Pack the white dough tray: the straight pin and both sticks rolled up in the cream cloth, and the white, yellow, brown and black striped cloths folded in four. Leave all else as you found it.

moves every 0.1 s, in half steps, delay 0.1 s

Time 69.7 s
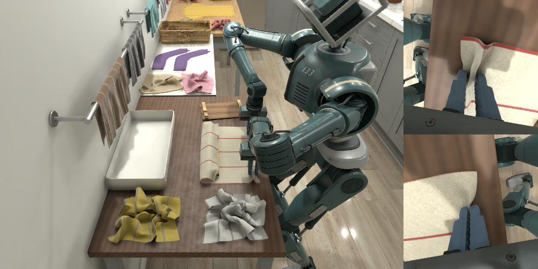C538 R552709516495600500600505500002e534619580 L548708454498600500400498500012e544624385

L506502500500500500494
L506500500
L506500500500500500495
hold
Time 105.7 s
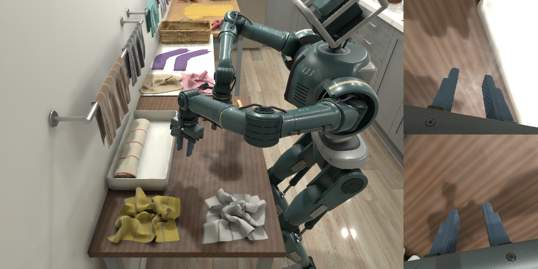C538 R518682490491600498545506589032e532604562 L486682455489599501424491565033e538613396

R557504448506466492500 L534504496498522490500
R553502449506466492500 L534504498498520490500e503496495
R547504451503466495500 L532504498496516493500e506492492
R545506449499464496500 L532506496499512496500
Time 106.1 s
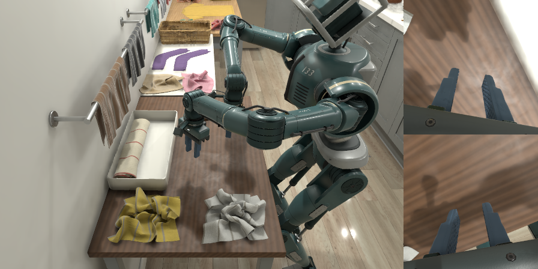C538 R529683479496600500521501598032e530605551 L494683454495600500434497575033e539612394

R545510448499464496500 L532510496499512496500
R542512446501466498500 L530512497499512496500
R540514447500464498500 L529514499499512496500
R536514446500464498500 L528516497499510496500
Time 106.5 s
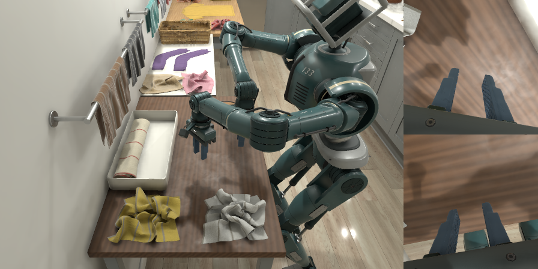C538 R538685467499600500494500600032e530608540 L500685454497600500441499581033e541613392

R533516444500464498500 L528516497499512496500
R529516445500466498500 L524516498499512496500
R522512457500474500500 L518512499500508498500
R514508472500484500500 L512508499500504498500
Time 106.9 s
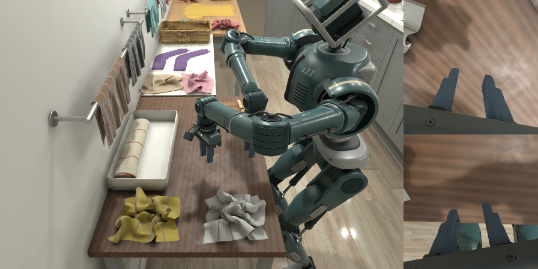C538 R545688457500600500471500596032e531612528 L505688453500600499447500585033e542614390

R507504486500492500500 L506504500
L502502500
R500500500
hold
hold
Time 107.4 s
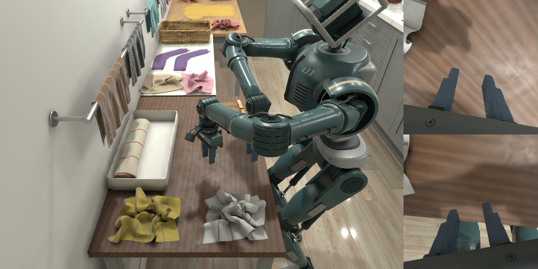C538 R546689455500600500467500595032e531613526 L506689453500600499448501585033e542615390

B500504500
B500510500
B500517500
B500524500
B500529500
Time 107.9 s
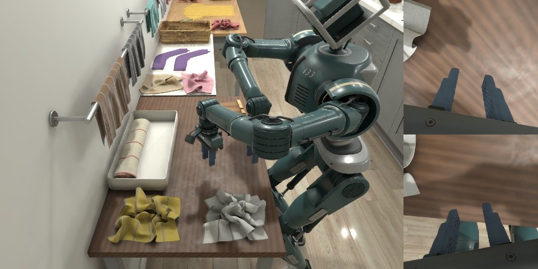C538 R546689450500600500467500595032e531613520 L506689448500600499448501585033e542615383

B500532500
B500534500
B500534500
B500532500
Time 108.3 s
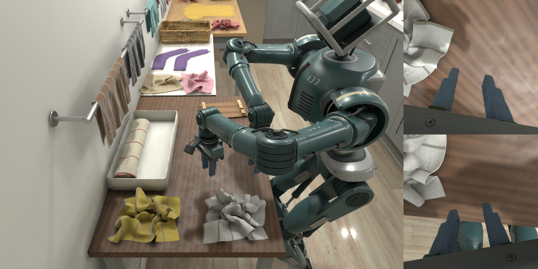C538 R546689436500600500467500595032e531613505 L506689434500600499448501585033e542615369

R500500500 B500529501
B500523501
B500517500
L500500502500502500500 B500510500
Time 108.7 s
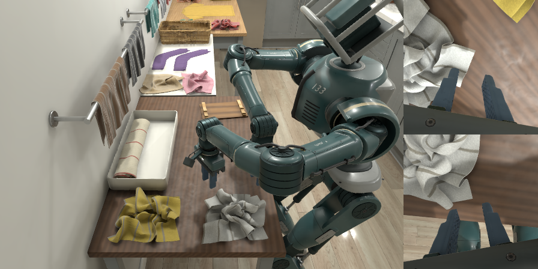C538 R546689424500600500467500594032e531613495 L506689422500600499448501585033e542615359

hold
L500500502500500500500
hold
hold
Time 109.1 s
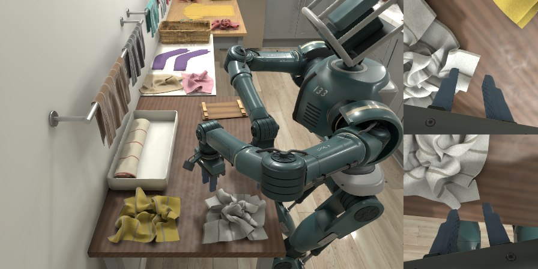C538 R546689422500600500467500594032e531613494 L506689421500600499448501586033e542615358

hold
R500512500 L500512500500502500500
R502526501500502500500 L500526502500506500500
R502540500 L500540500500508500500
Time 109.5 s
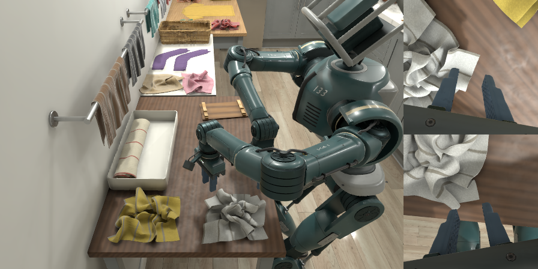C538 R546691422500600500467500595032e531614493 L507690421500600499449501586033e542616358

R502548501500502500500 L500548500500510500500
R502552501 L500552500500512500500
R502550501500504500500 L500550502500510500500
R502540500 L502538501500508500500
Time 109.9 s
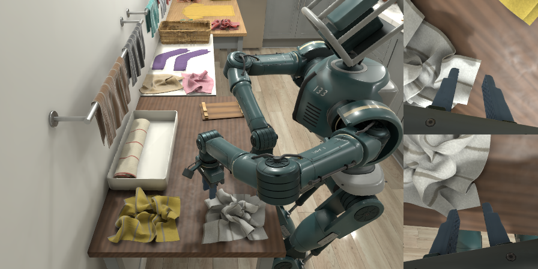C538 R547701423500600500469500595032e531620492 L507701421500600499456501590033e540621359

R502526500 L500526502500506500500
R500514500 L500514500
R500508500 L500508500
R500508500 L500508498
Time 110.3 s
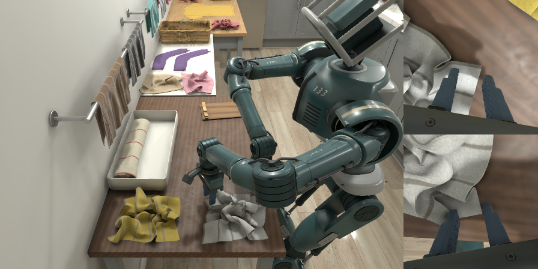C538 R547706423500600500470500595032e531622491 L507705421500600499459501591033e540623360

R500510500 L500512498
R500512500 L500512500
R500512500 L500510502
R500508500 L500508500
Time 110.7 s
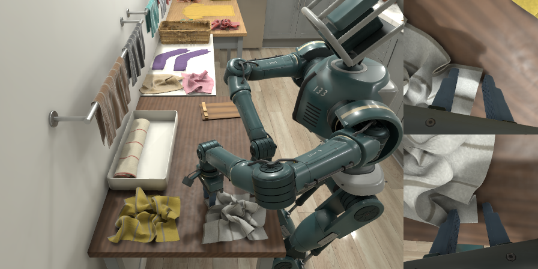C538 R547708422500600500470500595032e531623490 L507708421500600499459501591033e539625360

R500506500 L500506500
hold
hold
R500504500500500498496 L500504500500500500496
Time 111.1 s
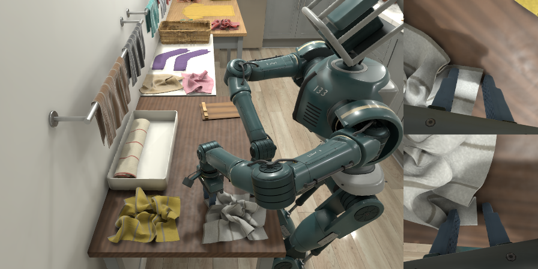C538 R547709422500600499470501595032e531624490 L507708421500600499459501591033e539625360

hold
hold
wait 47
R499504502502500501496 L500504500502500500495
hold
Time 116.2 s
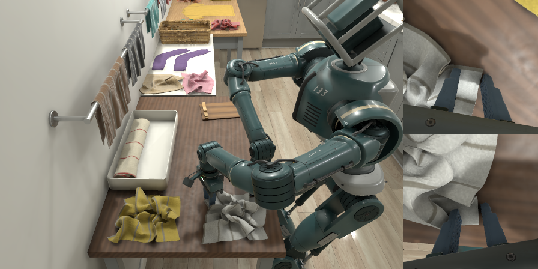C538 R547709422501600499470501595028e531624491 L507708421500600499459501591030e539625360

hold
R499504502500500500500
R499504502500500500496 L500504500500500500496
hold
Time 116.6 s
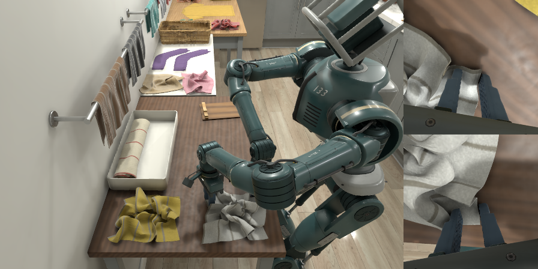C538 R547709422500600499470501595021e531624491 L507708421500600499459501591021e539625360

hold
hold
R500504502502500500496 L500504500500500500496
hold
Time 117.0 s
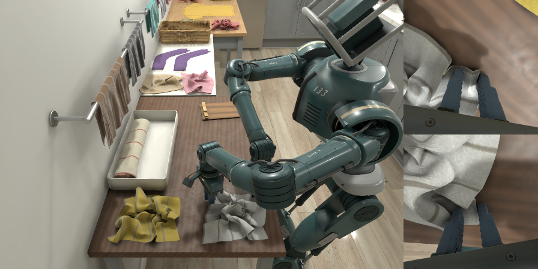C538 R547709422500600499470501595018e531624491 L507708421500600499459501591017e539625360

hold
hold
R500504500500500500495 L500504500502500500495
hold
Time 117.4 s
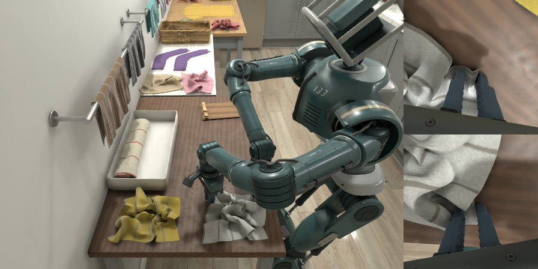C538 R547709422500600499470501595013e531624491 L507708421501600499459501591012e539625360

hold
hold
R500504500500500500493 L500504500500500500494
R500504500500500500493 L500504500500500500494
R498504500 L500504500500502500495
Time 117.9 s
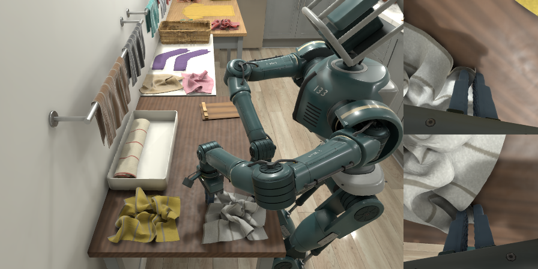C538 R547709422500600499470501595004e531624491 L507708421500600499459501591003e540625360

R498504500500500500495
L500504500500500500500
hold
hold
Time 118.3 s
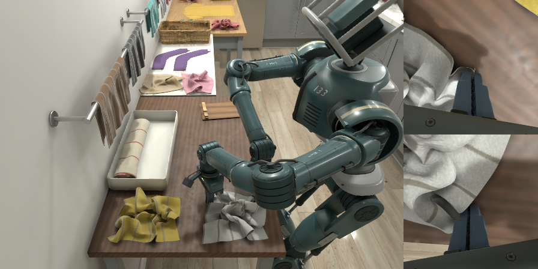C538 R547709422500600499470501595001e531624491 L507708421500600499459501591002e540625360

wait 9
R499494502502502500500 L499494502500502500500
R499482504502504501500 L499482504
R499468504500504502500 L498468507502504500500
R501460506500506500500 L498460509502508500500
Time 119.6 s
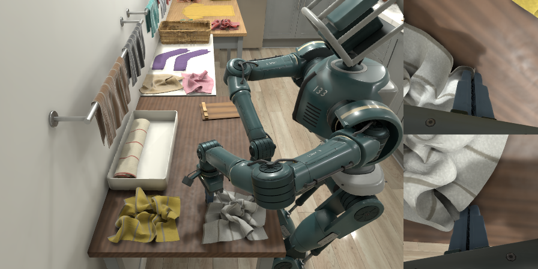C538 R547706423500600500472500596001e531621492 L507706422500600499460501592002e540623360

R502456508500508500500 L496458509500510500500e500474502
R501458510502508500500 L493458512500510500500e498474507
R501458510500506500500 L491458515500510500500e498480507
R500462508500506500500 L489460513500510500500e496484509
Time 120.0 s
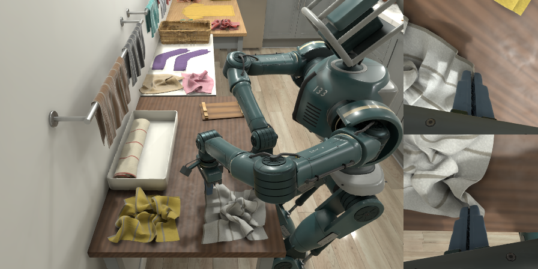C538 R547697425500600500477500597001e531616495 L505697424500600500467500594002e539618361

R500470508 L490470511500508500500e496488509
R500480506500504500500 L494480508500506500500e498488507
L497492505
R500498500 L499498502500502500500
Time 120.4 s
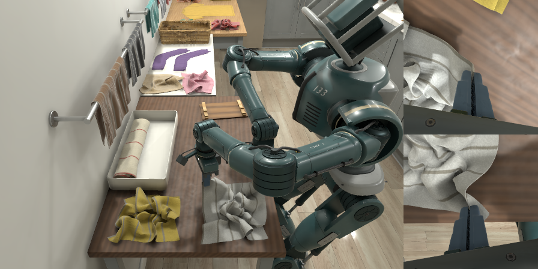C538 R547691426500600500481500598001e531613497 L504691426500600500472500596002e539616362

hold
hold
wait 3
R500486502500502500500 L494486501500502500500
R499468504500504500500 L489468505500506500500
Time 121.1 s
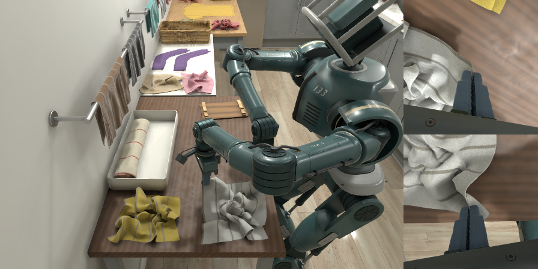C538 R547691426500600500481500598001e531612497 L504691426500600500472500596002e539616363

R498450509500506500500 L482450511500510500500
R497442511500508500500 L479440516500512500500
R498438515502510500500 L478436518500512500500
R498436517500510500500 L476436520500514500500
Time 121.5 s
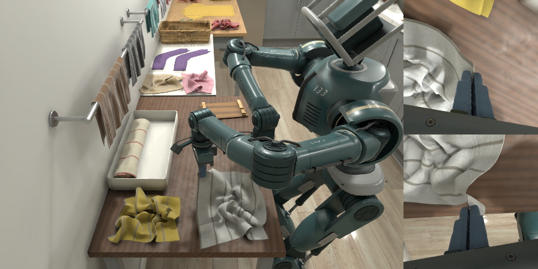C538 R546680428500600500486500599001e531606501 L500680429500600500479500598002e538611366

R499436519500508500500 L479438522500514500500
R497436521500508500500 L479436524500512500500
R498438523500506500500e510462531 L480438528500510500500
R499438527500506500500 L481438530500508500500
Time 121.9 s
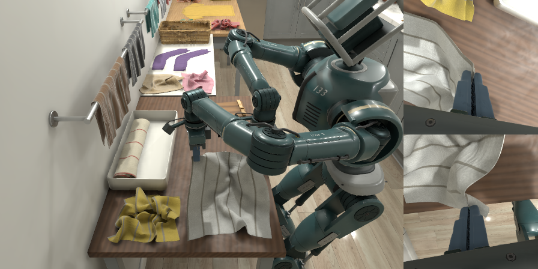C538 R546666432500600500492500600001e532599507 L495666433500600500489500599002e536606372

R497440530 L483438531500506500500
R498440532502504500500 L484440533500506500500
R499442535 L485442537500506500500e497470544
R500444539500504500500 L485444537
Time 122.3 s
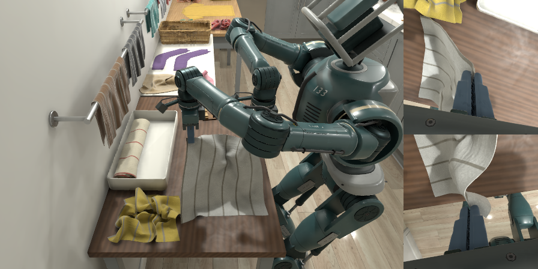C538 R545653439500600500495500600001e535593515 L491653441500600500493500600002e535601381

R498444542500504500500 L486444541500504502500
R499446544500504500500 L486446543500506500500
R499448546 L487446545500506500500
R499450546500504500500 L488448544500506500500
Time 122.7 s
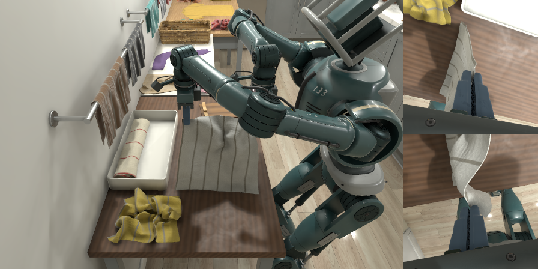C538 R545640449500600500498500600001e537589525 L488640450500600500497500600002e534596392

R499462535 L492460535
R500476523502502500500 L496476524
R499488511 L497490511500502502500
hold
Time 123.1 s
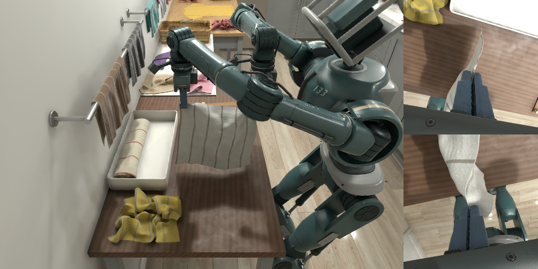C538 R545634455500600500500500600001e539587530 L487634456500600500499500600002e535594400

R500500500
hold
hold
hold
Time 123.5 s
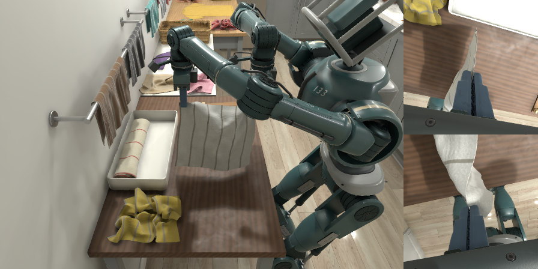C538 R545634455500600500500500600001e539587530 L487634456500600500500500600002e535594400

hold
hold
hold
hold
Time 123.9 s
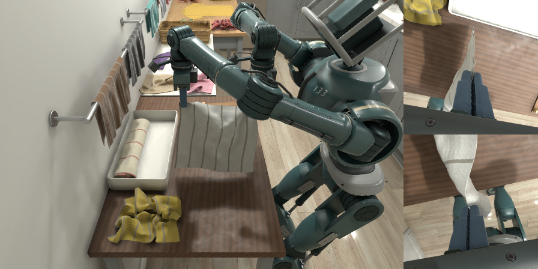C538 R545634455500600500500500600001e539587530 L487634456500600500500500600002e535594400

hold
hold
hold
hold
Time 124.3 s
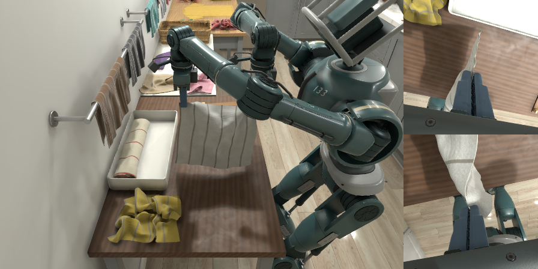C538 R545634455500600500500500600001e539587530 L487634456500600500500500600002e535594400

hold
hold
hold
hold
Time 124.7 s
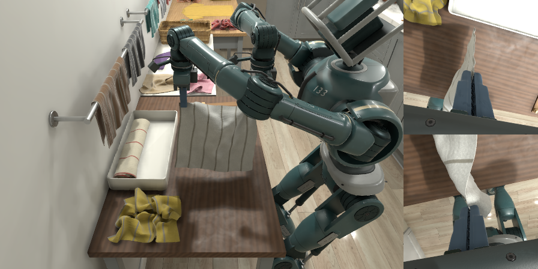C538 R545634455500600500500500600001e539587530 L487634456500600500500500600002e535594400

hold
hold
hold
hold
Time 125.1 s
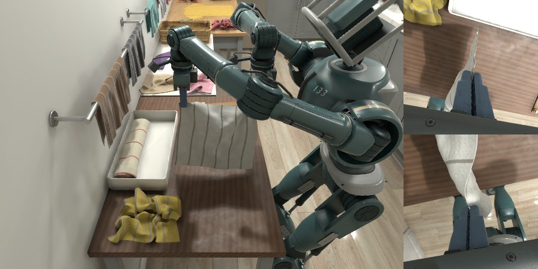C538 R545634455500600500500500600001e539587530 L487634456500600500500500600002e535594400

hold
hold
hold
hold
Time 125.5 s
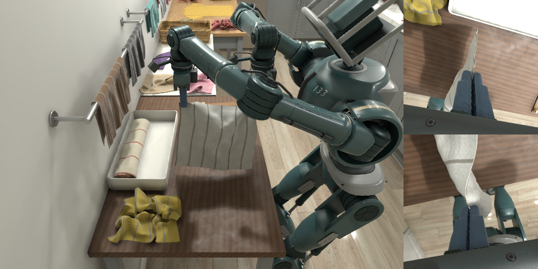C538 R545634455500600500500500600001e539587530 L487634456500600500500500600002e535594400

hold
hold
hold
hold
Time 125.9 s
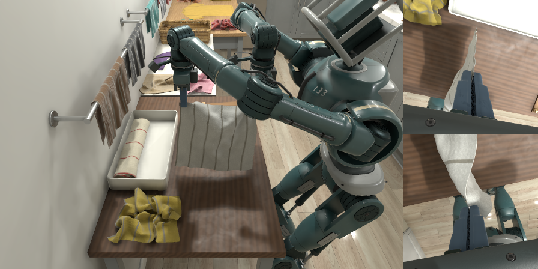C538 R545634455500600500500500600001e539587530 L487634456500600500500500600002e535594400

hold
hold
hold
R505500511e505496513 L501502512
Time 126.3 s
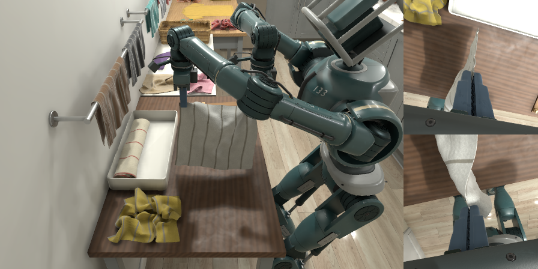C538 R545634455500600500500500600001e539587530 L487634456500600500500500600002e535594400

R510500524e509496527 L502506524
R514500540e512500538 L506512540
R519500549 L506516548
R521500552 L504516550
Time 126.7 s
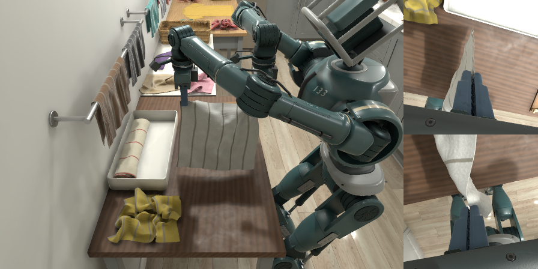C538 R547634461500600500500500600001e541587537 L487635462500600500500500600002e534595406

R521500550 L504514550500500500500
R516500537 L503512538
R510500522 L502510524
R504506501 L500510500
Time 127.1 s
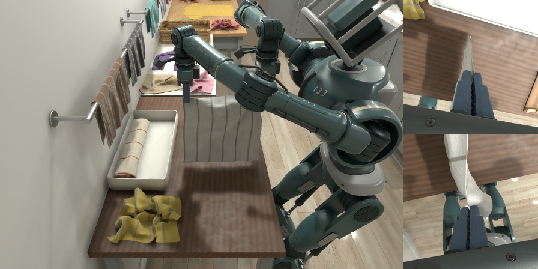C538 R551634470500600500499500600001e544588545 L488638471500600500500500600002e534597414

R502514483 L499514482
R499522465 L499522465
R499528457e483496459 L499528457
R499532455e485498456 L501532454
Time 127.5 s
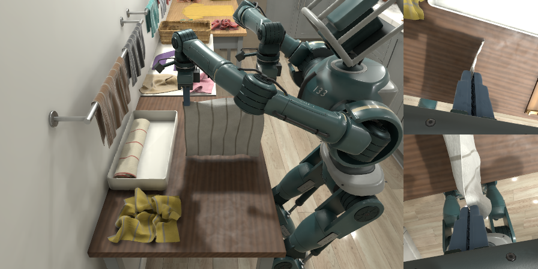C538 R551637466500600500499500600001e541588539 L488642467500600500500500600002e533598406

R499532455 L501532454
R499532457 L501532456
R499532457 L501532456e499506455
R501532456 L499534457e501506456
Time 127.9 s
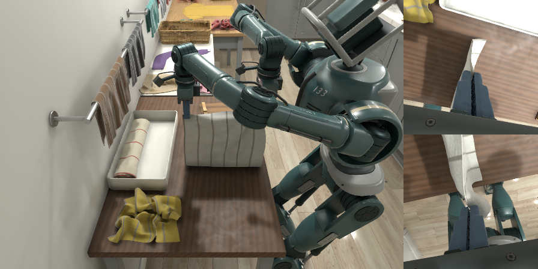C538 R551644456500600500500500600001e538589529 L489649457500600500500500600002e532601395

R499534457 L499534457
R499534457 L499536457
R500534459 L500536459
R500536459 L500536461
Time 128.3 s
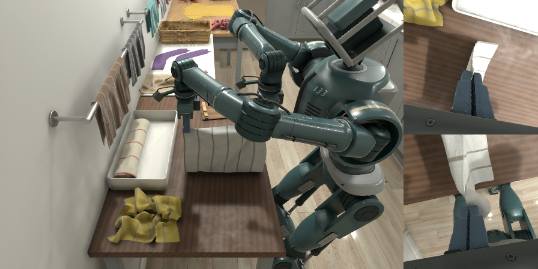C538 R551652447500600501500499600001e535592519 L488656448500600500500500600002e533603386

R500536459 L500536459
R500536459 L500536459
R500536461 L500538461
R500538461 L500538461
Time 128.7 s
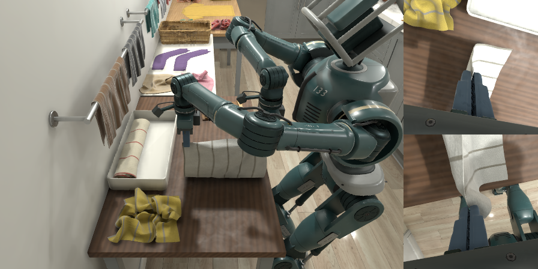C538 R551660438500600501500499600001e534595510 L489664439500600500500500600002e534607378

R500536459e498514459 L500536459
R500536459e502510458 L502536458
R500534459 L502536458
R500534459 L500534459
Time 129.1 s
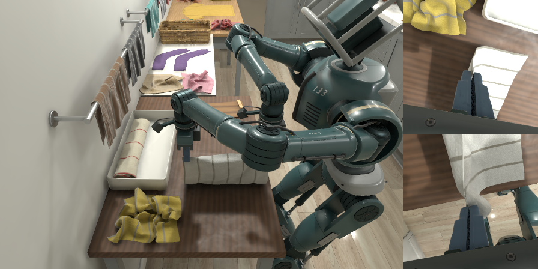C538 R551668430500600501500499600001e534599500 L489672431500600500499500600002e536611371

R500532459 L500532459
R500526469 L500526467
R499516480 L501516479
R499508490 L500506492
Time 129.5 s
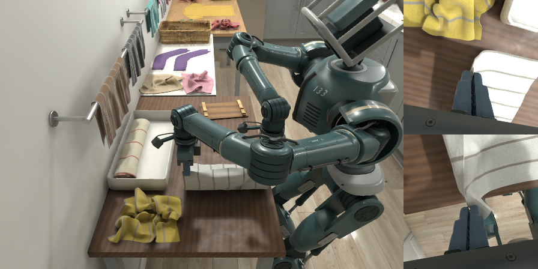C538 R552674422500600501500499600001e534602493 L489678423500600501499499600002e537614366

L500502498
R500500500
hold
hold
hold
